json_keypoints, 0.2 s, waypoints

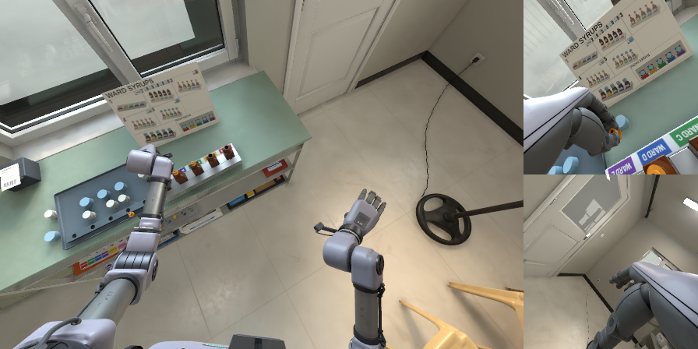R 390 -304 244, 37 -38 -85, 75 -42 52, 96, tips 15 -12 123, 26 105 124, 5 106 125, -16 106 122, -40 102 103. L 532 472 139, 0 0 -100, -78 -62 0, 7, tips 15 -36 124, 21 -56 126, 5 -60 126, -12 -43 56, -28 -40 50. Base. Camera 215 6 916, 36 4 -93, 10 -99 0
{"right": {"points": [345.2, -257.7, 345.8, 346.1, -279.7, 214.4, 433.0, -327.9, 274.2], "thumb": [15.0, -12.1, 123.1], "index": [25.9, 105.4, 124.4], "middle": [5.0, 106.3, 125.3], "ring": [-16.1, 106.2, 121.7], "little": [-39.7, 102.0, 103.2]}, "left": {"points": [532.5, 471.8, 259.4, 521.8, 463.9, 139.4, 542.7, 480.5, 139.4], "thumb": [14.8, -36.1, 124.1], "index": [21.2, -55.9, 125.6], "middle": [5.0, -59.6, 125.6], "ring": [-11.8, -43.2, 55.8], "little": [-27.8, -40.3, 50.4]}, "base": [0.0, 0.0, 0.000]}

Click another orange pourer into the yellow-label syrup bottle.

{"right": {"points": [345.5, -257.9, 346.0, 346.4, -279.8, 214.5, 433.3, -328.0, 274.3], "thumb": [15.0, -12.0, 123.1]}, "left": {"points": [552.7, 411.3, 269.4, 543.3, 406.9, 149.5, 561.7, 414.6, 149.4], "thumb": [17.5, -55.4, 117.1], "index": [20.2, -45.2, 121.5], "middle": [5.0, -47.0, 119.5], "ring": [-11.6, -42.5, 55.6], "little": [-27.4, -39.5, 50.8]}, "base": [0.0, 0.1, 0.000]}
